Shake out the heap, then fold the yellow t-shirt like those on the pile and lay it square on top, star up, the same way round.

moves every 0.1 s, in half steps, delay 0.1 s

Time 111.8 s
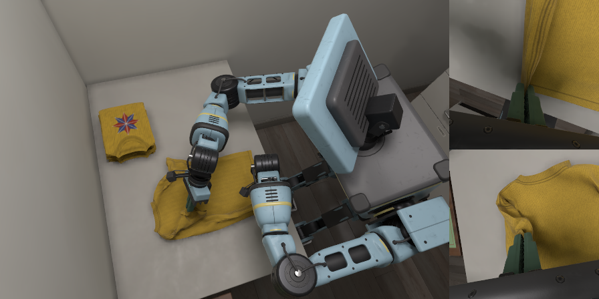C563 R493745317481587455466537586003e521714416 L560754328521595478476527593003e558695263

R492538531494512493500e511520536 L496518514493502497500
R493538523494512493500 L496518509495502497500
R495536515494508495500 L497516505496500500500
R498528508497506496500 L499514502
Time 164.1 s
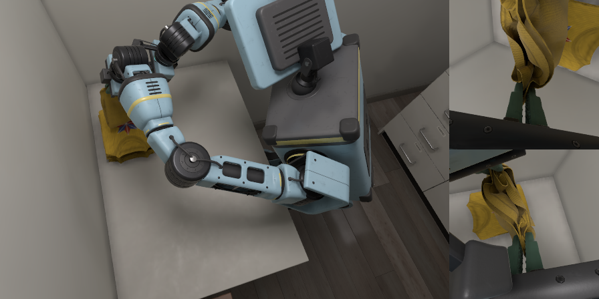C563 R457695409451586509476476594007e521673468 L426697400451585520521534408006e492668323

hold
hold
hold
hold
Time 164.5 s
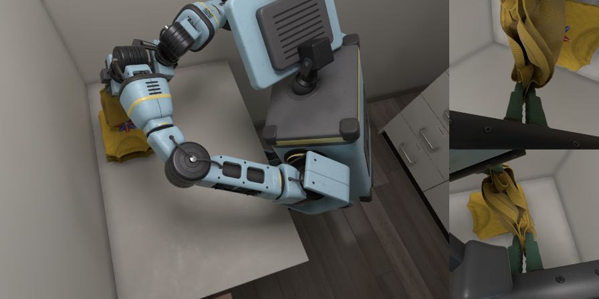C563 R457695409451586509476476594007e521673468 L426697400451585520521534408006e492668323

hold
hold
hold
hold
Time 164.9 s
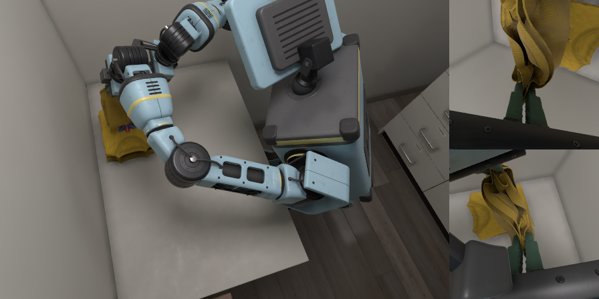C563 R457695409451586509476476594007e521673468 L426697400451585520521534408006e492668323

hold
hold
hold
hold
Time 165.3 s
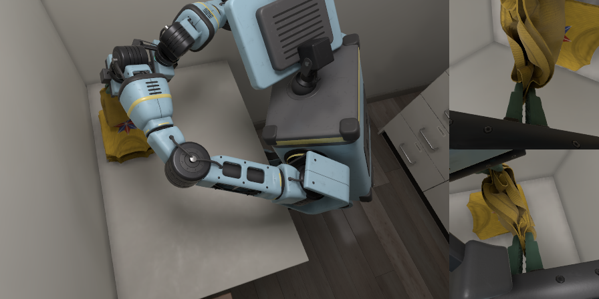C563 R457695409451586509476476594007e521673468 L426697400451585520521534408006e492668323

hold
hold
hold
hold
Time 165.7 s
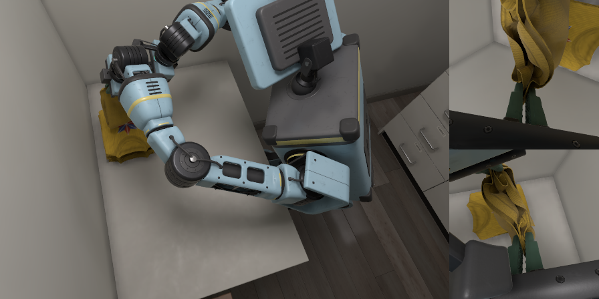C563 R457695409451586509476476594007e521673468 L426697400451585520521534408006e492668323

hold
hold
hold
R495502506502502501500 L492502507504502502500
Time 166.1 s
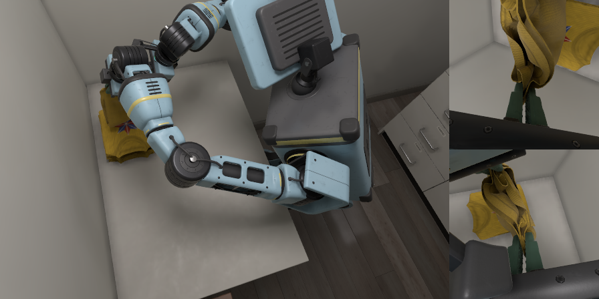C563 R457695409451586509476476594007e521673468 L426697400451585520521534408006e492668323

R487506514504504500500 L486506515506504501500
R480508519507504499500 L479510521508506502500
R478510523509506500500 L474510527512506503500
R477510525510506502500 L473510529514508504500
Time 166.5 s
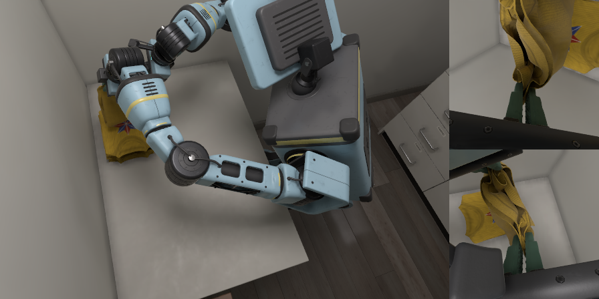C563 R453696413451586514479473594007e521673467 L423698403450583526518539410006e491670325

R475510526510506502500 L472510531514508504500
R475510526508508502500 L470510530514508502500
R475510526509508500500 L470512530514508502500
R474512527511506501500 L470512530514508504500
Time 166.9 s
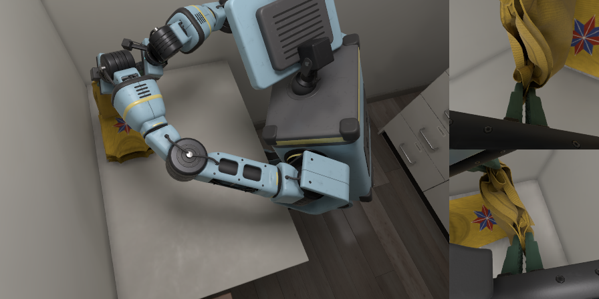C563 R448699418451584522484466593007e520673466 L416700410451579538512549414006e490674330

R475510526510506502500 L472510531514508504500
R478510523508506502500 L474508527512506503500
R481508522508506502500 L477508525510506502500
R485506517506504501500 L482506518508506502500
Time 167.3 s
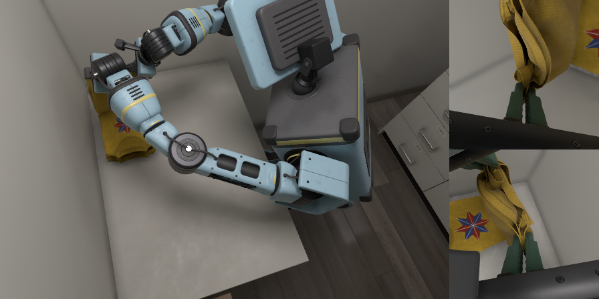C563 R442701423452582531489460591007e519674463 L411703416452574547506557418006e491679336

R489504510504502500500 L488504512505502503500
R493502506 L493502506504500502500
hold
hold
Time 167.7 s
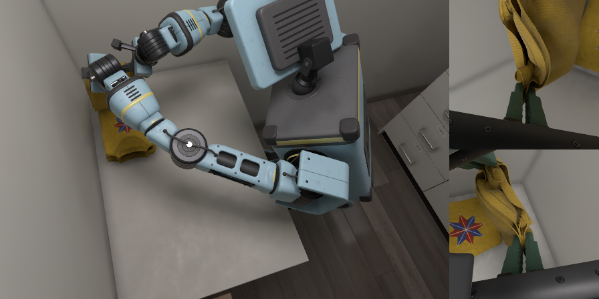C563 R440702425452581533490457590007e519674462 L408704418452572551505560420006e491680340

hold
hold
hold
hold
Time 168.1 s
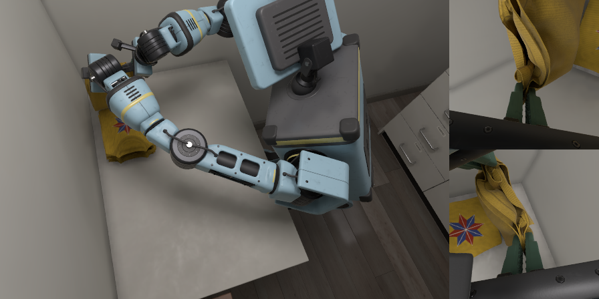C563 R440702426452581533490457590007e519674462 L408704418452571551505560420006e491680340

hold
hold
hold
hold
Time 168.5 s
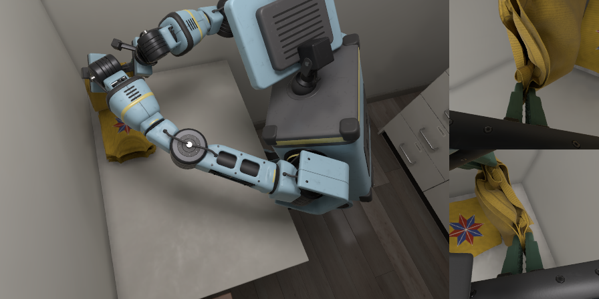C563 R440702426452581533490457590007e519674462 L408704418452571551505560420006e491680340

hold
hold
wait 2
R502510501500504500500 L498508508502504501500
R503520499500508500500 L498520513504510500500
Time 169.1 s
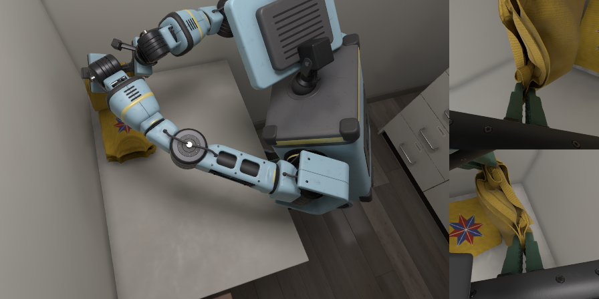C563 R440702426452581533490457590007e519674462 L408704418452571551505560420006e491680340

R504524497502508501500 L499526511504510500500
R503520493502508501500 L499520502504508500500
R507516481500504500500e497502488 L505514485504504502500
R510510469e500498487 L511510468502500501500
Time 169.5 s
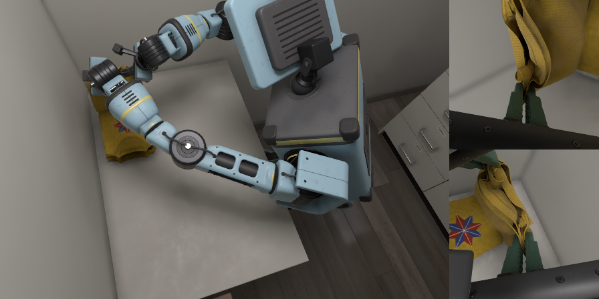C563 R441707425454581537495457590007e518677460 L408708420455570556499562422006e491684341

R511508463500496500500 L512508457500498500500e491504429
R512508461500494500500 L513508458500496500500
R510506465 L512506461500496500500
R510514465500496500500 L512516461501496498500
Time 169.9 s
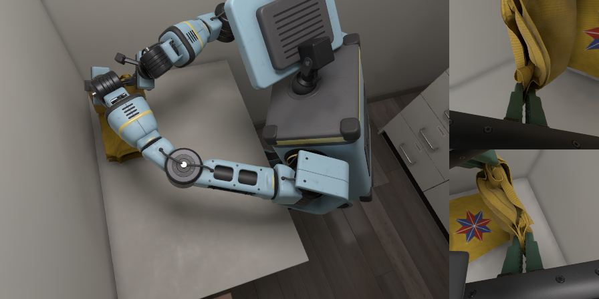C563 R443708417453581536494457590007e518676457 L411709412454569556500563422006e489685327

R507510466500496500500 L509510462500496500500
R509510467500496500500 L509510462500496500500
R511512468500496500500 L510512465500496500500
R508516469500496500500 L510514465
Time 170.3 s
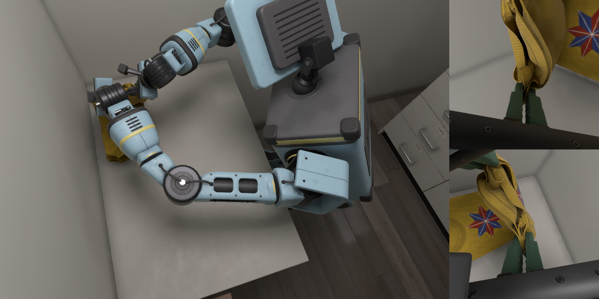C563 R445711410452581534491457590007e517677453 L413713404452569554503563422006e488687316

R507518470500496500500 L510516465500498500500
R507520470500496500500 L509520467500496500500
R507520470500496500500 L508522469500496500500
R507522472 L508522469e506504465
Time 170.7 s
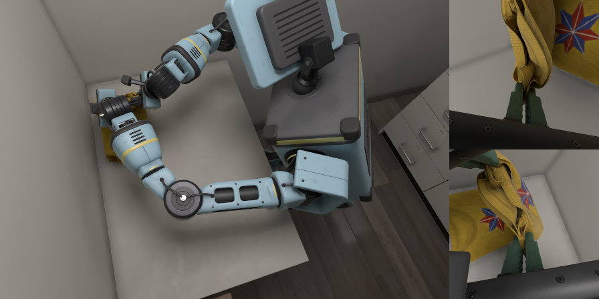C563 R447715403451581533488457589007e516680450 L415716396451569553505563422006e489690307

R507524472500496500500 L507522468500496500500
R506524474 L507524470
R505524476500498500500 L508524475500498500500
R506528478500498500500 L506528474
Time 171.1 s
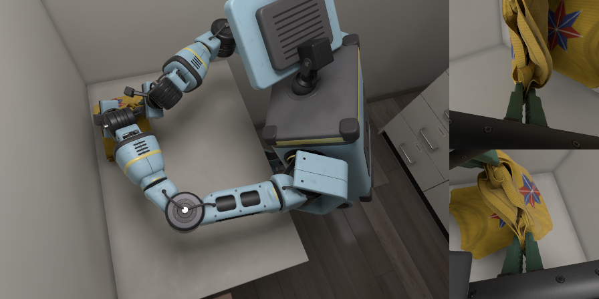C563 R449720397451581532486457589007e516683446 L417721389449569552507563422006e491691299

R506528478500496500500 L506530474501498498500
R506528478 L508532475501496498500
R504528482500498500500 L506528478
R504526486e501506494 L503526484500498500500
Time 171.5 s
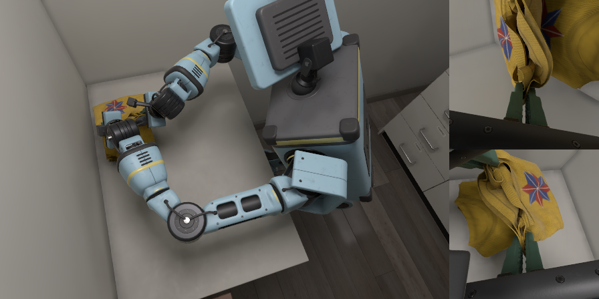C563 R450726392450581531484457589007e515686443 L418728384449569551509563423006e493695294

R502520490500498500500 L502520487
R502512492 L502516490
R502508496
hold
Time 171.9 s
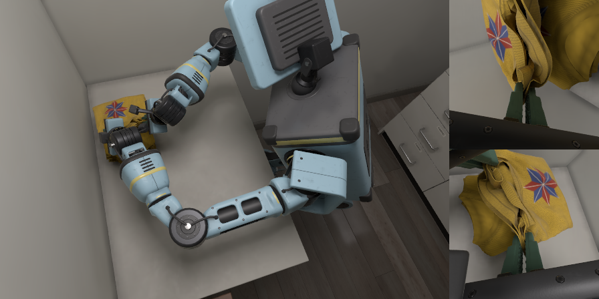C563 R450731390450581530483457589007e515688442 L419733381448569550509563423006e494697291

R500500500
hold
L500500500
R502504496 L502506496
R502510490 L502510490
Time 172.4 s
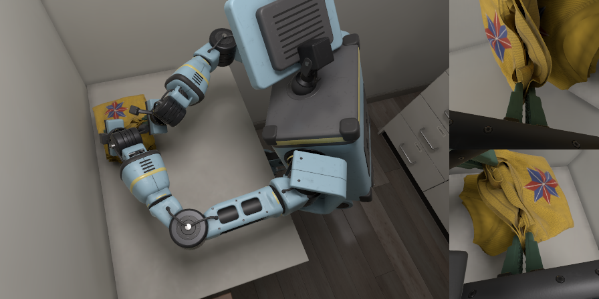C563 R450731390450581530483457589007e515688442 L419733380449569550509563423006e494697291

R504518486502500501500 L502516486502498501500
R505520485 L505520485
R504522486502500501500 L505524485502500501500
R503524488502498501500 L504524486
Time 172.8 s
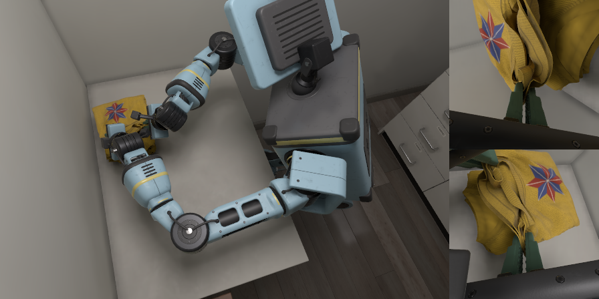C563 R451735387450581531483456588007e515690439 L420736378448569550510564423006e495699288

R503526488502500501500 L503524488503500499500
R502524490502500501500 L502524490
R501518494502500501500 L502520492502500501500
R502512496 L502514496
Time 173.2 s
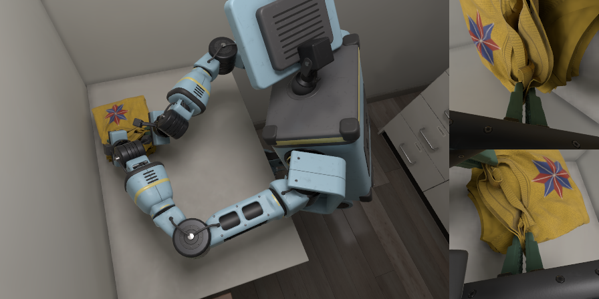C563 R452740385449580532483455588007e516693436 L421742375448568552510565424006e497702285

R502506496 L501508498
R501502498
hold
hold
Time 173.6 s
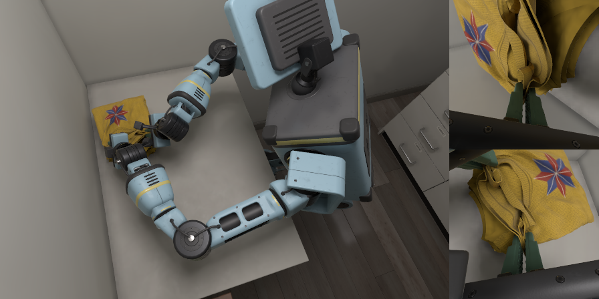C563 R452742384449580532484454587007e516694436 L421743375448568552509565425006e497703285

R500500500501500498528 L500500500500500500529
hold
R500500500
hold
hold
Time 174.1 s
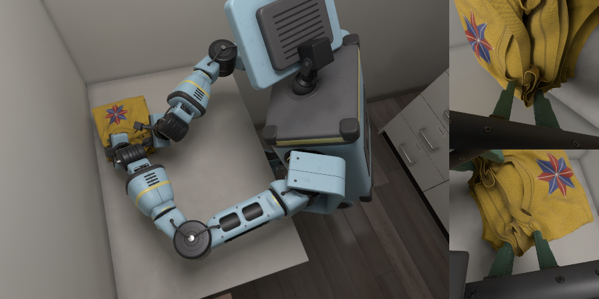C563 R452742384450580532483454587035e516694435 L421744374448568552509565425035e497703285

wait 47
R501498498 L501498498
R503496493497500501500 L504496491
R506490487496498500500 L505492485
R508486484494498499500 L508488479
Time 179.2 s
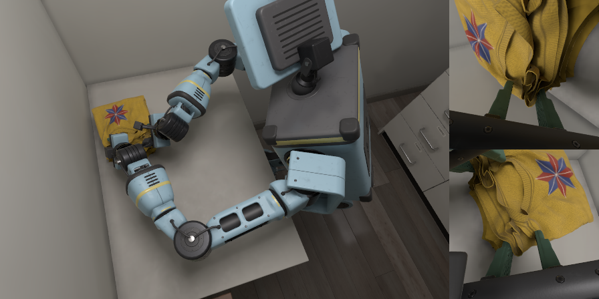C563 R453741383449580532483455588035e516694435 L421743374448568552509565425035e498703284

R511484481492498498500 L511486477
R512482479490498498500 L512484475
R514480480490498498500 L512482475498500499500e510482478
R514480480491498496500 L511480477496500498500
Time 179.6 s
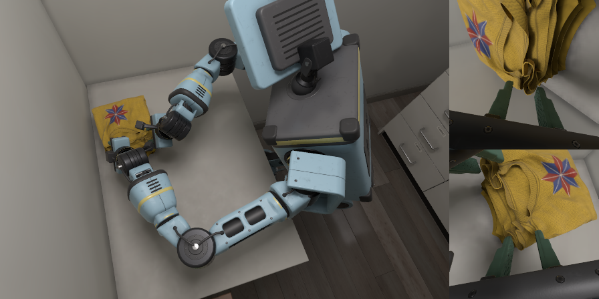C563 R455738379450583526481460590035e516693436 L423740369448567552509565425035e500701279

R513480482489498495500 L511478477494498499500
R513478482489498495500 L513478477
R514478485491498496500e500486504 L512478479496498500500
R513480486491498496500 L510480483496500498500
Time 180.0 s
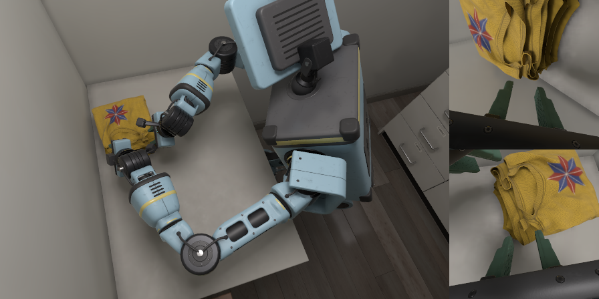C563 R458733375452586519479468592035e516691436 L426735363447569549510563423035e502698275

R510484489493498497500 L507480486496500498500
R506488492495500497500 L507484490
R505490494496500498500 L505488494498500499500
L502494496
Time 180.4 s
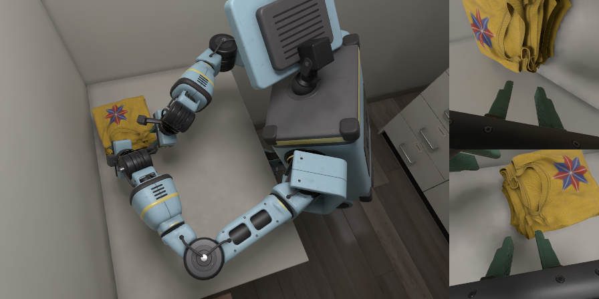C563 R460729373454588513477474594035e516689437 L428731360448571547511561421035e504695272

hold
hold
R509490504499500497540 L504490500497498501540
R519478507497500496540 L508476502496498500540
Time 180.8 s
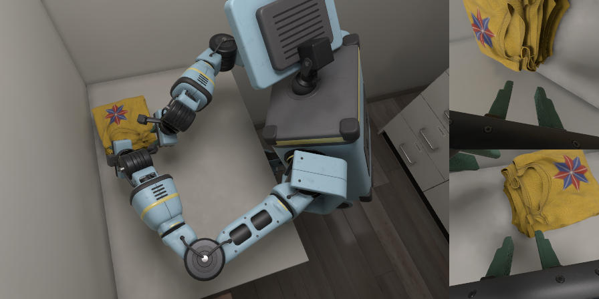C563 R461729372455588513477475594035e516689437 L428730360448571547511560421035e504695272

R525468512495500496540 L512462503494498499540
R528464516496500494540 L514458504492498498540
R532462517496500494540 L514454504492498498540
R533462520496500494530e502478532 L515452505492498498527
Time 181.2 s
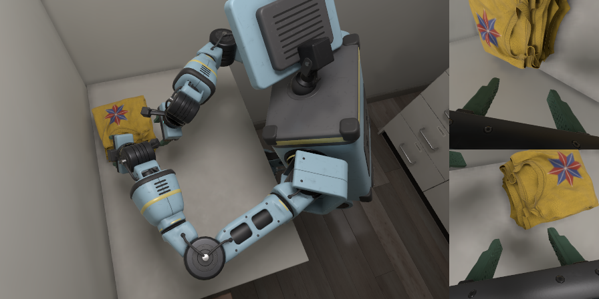C563 R466722375458590510476478594080e515687441 L430723360447573543512556418083e503691273

R533464524496500494500e503468535 L514450507492498498500
R534466527497500492500e505462536 L514450509493498497500
R532468531497500492500 L513452510494500495500
R529468536497500492500e511460543 L512450512494500495500e496484509
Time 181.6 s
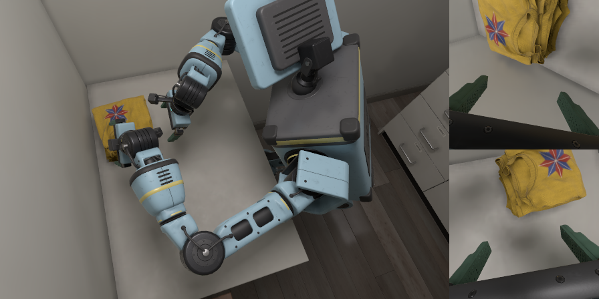C563 R473714380462592508474481595110e516680449 L434712361448577537515551415110e502685276

R529472541498500490500e515454547 L512452512494500495500e492464521
R527472542497500492500e517458548 L513452515494500495500
R524476542497500492500e515470543 L511454514495498497500
R520480538499500493500 L509462513495498497500
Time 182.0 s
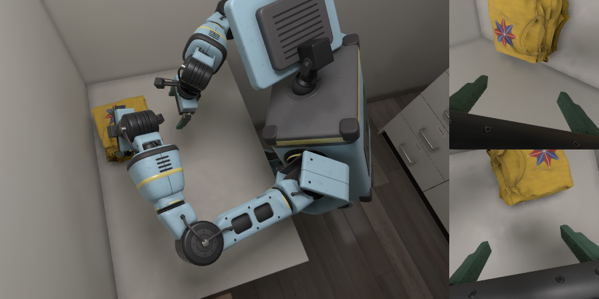C563 R480708389467594506473485595110e519672459 L436701364451580534516547413110e500678280

R515486529498500495500 L505472509
R509490522499500497500 L504478506499500497500
R506496512
R501498503501500498500
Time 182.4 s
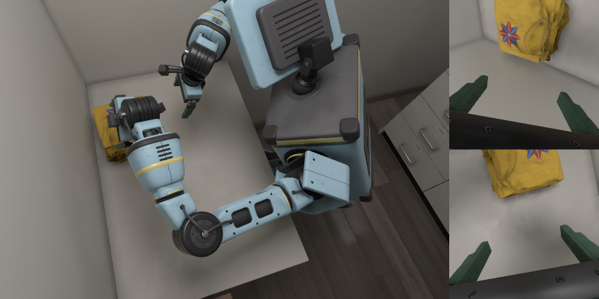C563 R483704396471596505472487595110e521670466 L438695366452582531518544412110e499674284

R500500500
hold
L500500500
hold
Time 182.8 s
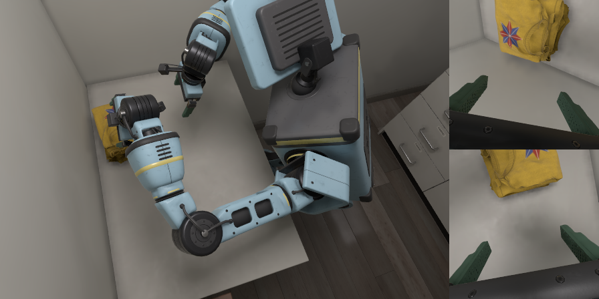C563 R484704396472596505472486595110e521670466 L438694366452582531518544412110e499674284

hold
hold
hold
hold
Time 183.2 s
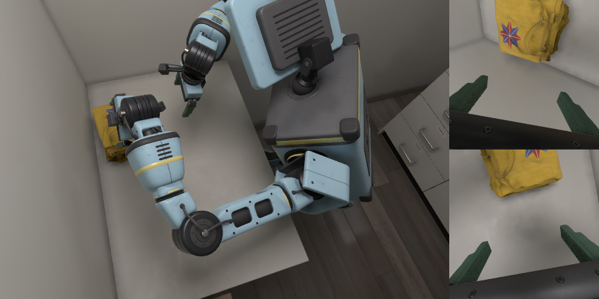C563 R484704397472596505472486595110e521670466 L438694367452582531518544412110e499674284

hold
hold
hold
hold
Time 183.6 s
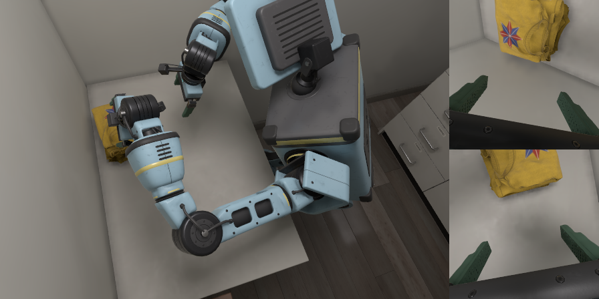C563 R484704397472596505472486595110e521670466 L438694367452582531518544412110e499674284

done
